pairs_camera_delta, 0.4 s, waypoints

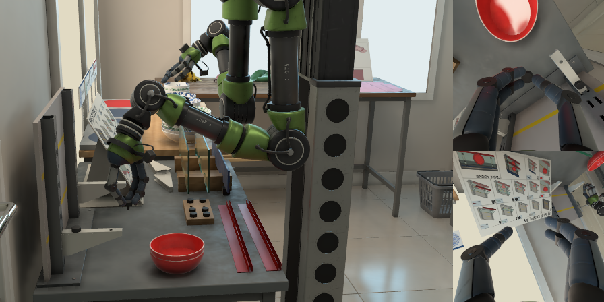R -189 -248 1957, -56 68 -48, 59 -8 -80, 52, tips 0 -35 145, 12 34 147, -12 34 147. L -228 109 1336, -1 96 28, -66 20 -73, 10, tips 0 14 145, 12 -13 147, -12 -13 147. Base. Camera 591, 2 -96 -28

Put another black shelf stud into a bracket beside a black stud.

R: position x=+0 y=+0 z=+0 grip=+1 thumb thumb_x=+0 thumb_y=+0 thumb_z=+0 index index_x=+0 index_y=+0 index_z=+0 middle middle_x=+0 middle_y=+0 middle_z=+0 | L: position x=-30 y=+21 z=-60 rotation rx=-0.2 ry=-3.8 rz=-0.6 grip=-10 thumb thumb_x=+0 thumb_y=-6 thumb_z=-2 index index_x=+0 index_y=+3 index_z=-2 middle middle_x=+0 middle_y=+4 middle_z=-2 | base forward=+0 left=+0 turn_left=+0.0
